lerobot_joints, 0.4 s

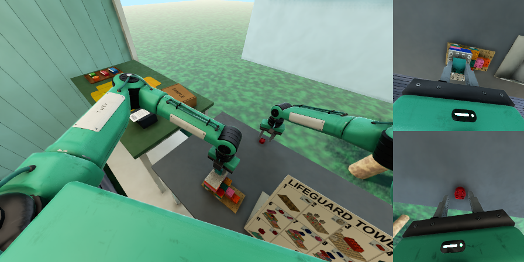R joints 86 29 -113 65 98 -66 45, 722 -253 49, 1 0 -100, 17 99 0, 48. L joints 89 16 -105 118 81 -77 -102, 406 -11 130, 0 0 -100, -41 -91 0, 30. Torso joints 620. Base. Head 15 48. Camera 133 19 669, 64 17 -75, 26 -97 0
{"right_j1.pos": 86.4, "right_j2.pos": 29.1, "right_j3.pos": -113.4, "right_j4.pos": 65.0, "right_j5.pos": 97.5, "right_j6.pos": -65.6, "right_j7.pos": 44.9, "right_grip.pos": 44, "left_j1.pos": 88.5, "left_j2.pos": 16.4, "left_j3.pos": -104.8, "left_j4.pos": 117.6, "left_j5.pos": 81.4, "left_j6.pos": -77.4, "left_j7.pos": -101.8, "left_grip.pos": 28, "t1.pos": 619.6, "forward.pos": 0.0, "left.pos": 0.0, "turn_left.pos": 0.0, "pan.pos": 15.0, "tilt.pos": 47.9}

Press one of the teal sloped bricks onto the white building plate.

{"right_j1.pos": 86.4, "right_j2.pos": 29.1, "right_j3.pos": -113.4, "right_j4.pos": 65.0, "right_j5.pos": 97.5, "right_j6.pos": -65.6, "right_j7.pos": 44.9, "right_grip.pos": 44, "left_j1.pos": 88.2, "left_j2.pos": 16.4, "left_j3.pos": -105.3, "left_j4.pos": 117.7, "left_j5.pos": 80.8, "left_j6.pos": -77.2, "left_j7.pos": -102.6, "left_grip.pos": 19, "t1.pos": 619.6, "forward.pos": 0.0, "left.pos": 0.0, "turn_left.pos": 0.0, "pan.pos": 14.8, "tilt.pos": 47.9}
